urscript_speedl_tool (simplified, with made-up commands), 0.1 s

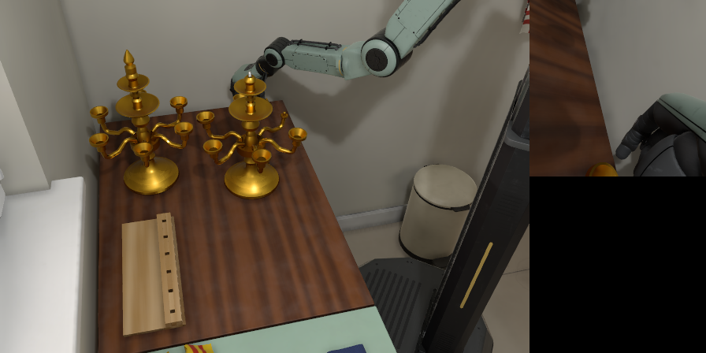R -46 958 1406, 10 98 18, -85 -1 53, 42, tips 20 14 149, 20 98 150, 8 52 90, -13 48 80. Base. Camera 1009, 0 68 74, 100 0 0

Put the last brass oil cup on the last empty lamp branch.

speedl(in_tool([0.012, 0.003, 0.044, 0.00, 0.00, 0.00]), a=5)
rq_move(162)
set_thumb([0.000, 0.000, 0.000])
set_index([0.000, 0.000, 0.000])
set_middle([0.000, 0.000, 0.000])
set_ring([0.000, 0.000, 0.000])
set_base([0.000, 0.000, 0.00])
